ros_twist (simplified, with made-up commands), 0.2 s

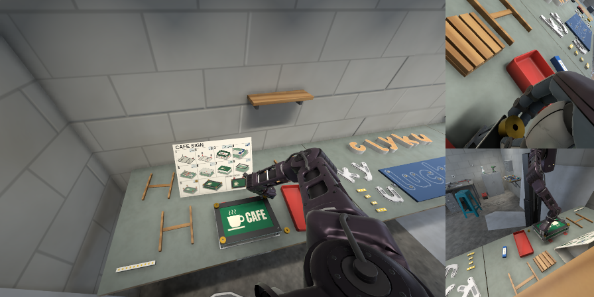R 404 -430 897, -1 0 -100, -12 -99 0, 19, tips 13 23 104, 20 55 105, 5 55 105, -8 33 49, -18 33 44. Base. Head -28 42. Camera 125 -42 1608, 66 -34 -67, -47 -89 0

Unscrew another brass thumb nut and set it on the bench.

twist: {linear: {x: 0.003, y: 0.000, z: 0.000}, angular: {x: -0.02, y: -0.01, z: 2.06}}
gripper: {position: 0.004}
thumb: {thumb_x: 0.000, thumb_y: 0.000, thumb_z: 0.000}
index: {index_x: 0.000, index_y: 0.000, index_z: 0.000}
middle: {middle_x: 0.000, middle_y: 0.000, middle_z: 0.000}
ring: {ring_x: 0.000, ring_y: 0.000, ring_z: 0.000}
little: {little_x: -0.002, little_y: 0.005, little_z: -0.005}
cmd_vel: {linear: {x: 0.000, y: 0.000}, angular: {z: 0.00}}
head: {pan: 0.00, tilt: 0.00}
